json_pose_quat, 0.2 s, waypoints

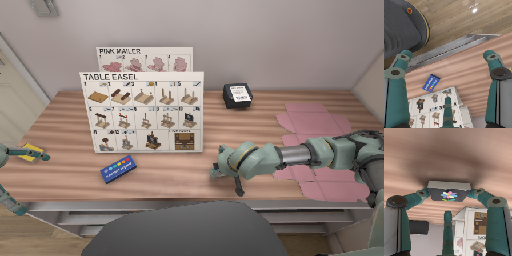R 427 -174 810, 48 4 -88, 37 90 24, 66, tips 0 -45 147, 39 26 146, -26 15 144. L 354 399 973, -1 0 -100, 0 100 0, 142, tips 0 82 147, 71 -41 147, -71 -41 147. Base. Head -8 49. Camera 101 -11 1404, 65 -9 -75, -14 -99 0
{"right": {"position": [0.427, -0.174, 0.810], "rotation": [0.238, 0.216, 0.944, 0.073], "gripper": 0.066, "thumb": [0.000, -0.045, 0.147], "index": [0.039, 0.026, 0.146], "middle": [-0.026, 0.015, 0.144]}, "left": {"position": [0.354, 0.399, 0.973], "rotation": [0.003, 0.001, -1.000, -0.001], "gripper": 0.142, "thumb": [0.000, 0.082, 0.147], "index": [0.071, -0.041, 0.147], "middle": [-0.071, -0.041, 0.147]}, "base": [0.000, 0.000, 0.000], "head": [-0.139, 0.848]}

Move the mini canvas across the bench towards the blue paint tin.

{"right": {"position": [0.421, -0.118, 0.809], "rotation": [0.230, 0.205, 0.948, 0.074], "gripper": 0.051, "thumb": [0.000, -0.034, 0.145], "index": [0.030, 0.010, 0.143]}, "left": {"position": [0.356, 0.400, 0.972], "rotation": [0.001, 0.007, -1.000, 0.002]}}
